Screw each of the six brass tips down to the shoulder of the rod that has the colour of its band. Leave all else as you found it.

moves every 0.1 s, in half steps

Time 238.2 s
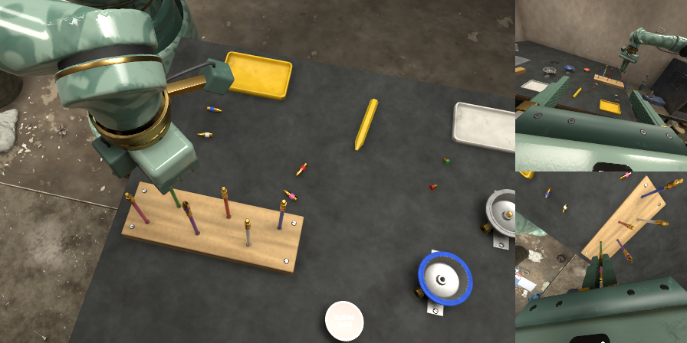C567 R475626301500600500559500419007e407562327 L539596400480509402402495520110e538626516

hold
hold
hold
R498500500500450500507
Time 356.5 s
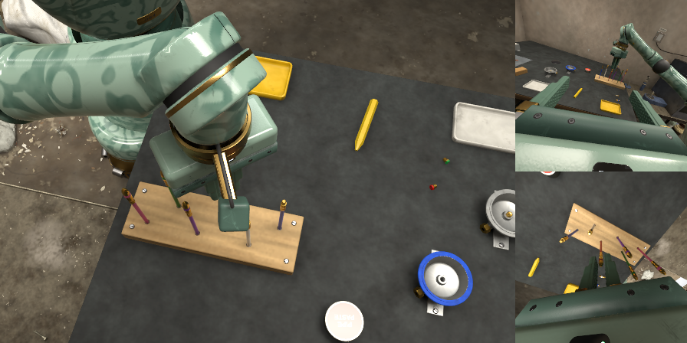C567 R492625297500600500417500444014e429596321 L539596400480509402402494519110e543622520

R498498500500376500500e500504498
R500498500500374500500e500504500
R500498500498376500500e498502500
R500498502498384500500
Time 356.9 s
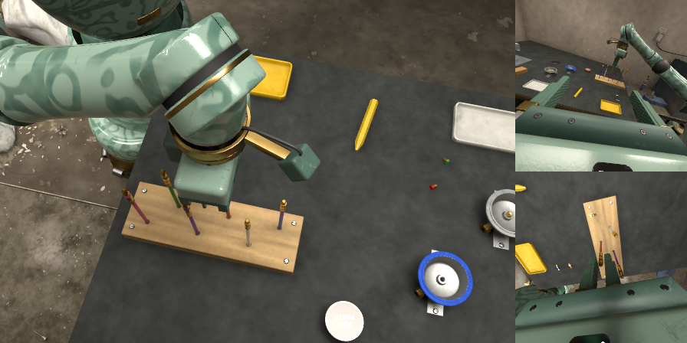C567 R492625296500600500493500400014e429597321 L539596400480509402402494519110e543622519

R498500502500426500500
hold
hold
hold
hold
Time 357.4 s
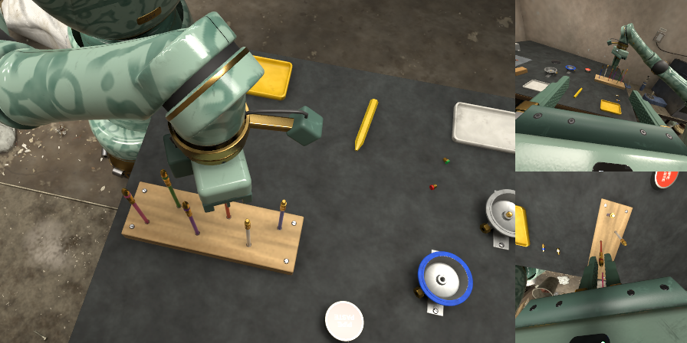C567 R492625297500600500525500403014e430599320 L539596400480509402402494519110e543622520

hold
R500498500500550500495
R500496500500598500500
R498496500500620500497
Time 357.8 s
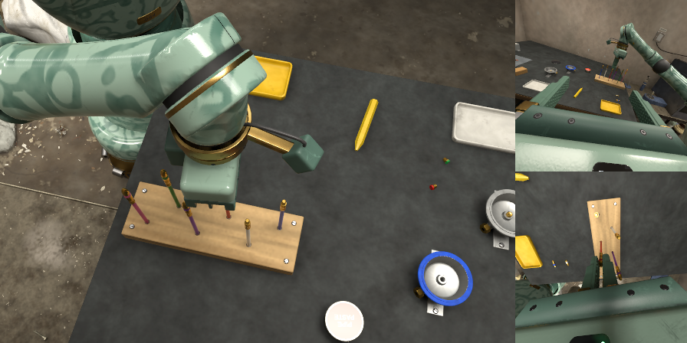C567 R492625297500600500480500402008e429596321 L539596400480509402402494519110e543622520

R498498500500624500500
R498498500500624500500
R498498500500624500500
R498498500500624500500
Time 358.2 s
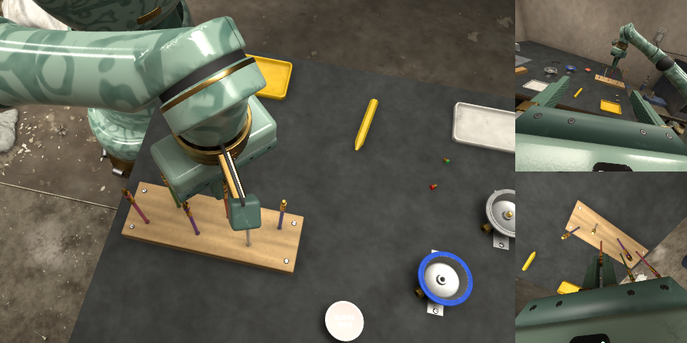C567 R492625297500600500411500455007e428591322 L539596400480509402402494519110e543622520

R500498500500624500500e493468514
R500498500500622500500
R498498500500622500500e498486504
R498498500500622500500e498498498
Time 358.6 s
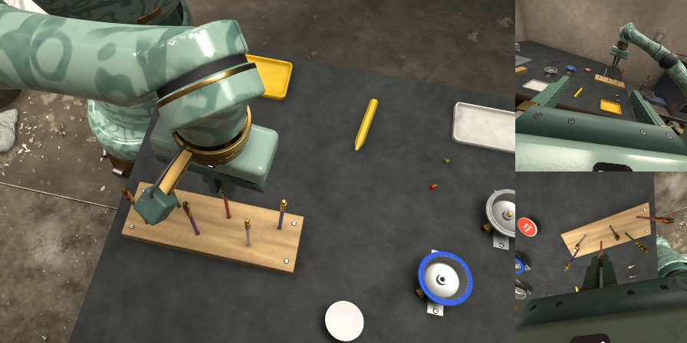C567 R492625297500600500409500541007e427586324 L539596400480509402402494519110e544622519

R500498500500622498500e500500496
R500498500500624498500e500498498
R500498500502624498500e500500498
R500498500502624500500e500500500
